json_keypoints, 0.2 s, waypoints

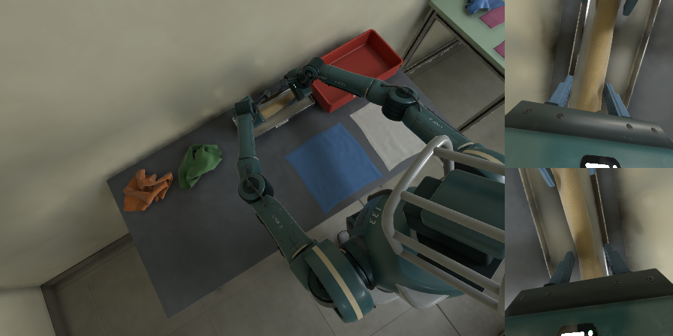R 677 -68 58, 27 35 -90, 96 1 29, 57. L 676 68 55, 27 -34 -90, -96 0 -29, 57. Base. Camera 149 299 1133, 30 -8 -95, -51 -85 -9
{"right": {"points": [644.5, -110.6, 165.3, 640.1, -68.6, 46.6, 713.7, -68.2, 68.9]}, "left": {"points": [642.9, 108.8, 163.2, 638.8, 68.3, 44.0, 712.5, 68.5, 66.2]}, "base": [0.0, 0.0, 0.000]}

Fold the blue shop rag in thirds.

{"right": {"points": [638.9, -110.4, 183.1, 634.4, -68.6, 64.3, 707.9, -68.1, 86.5]}, "left": {"points": [637.6, 108.9, 180.9, 633.2, 68.3, 61.6, 707.0, 68.4, 83.8]}, "base": [0.0, -0.1, 0.000]}
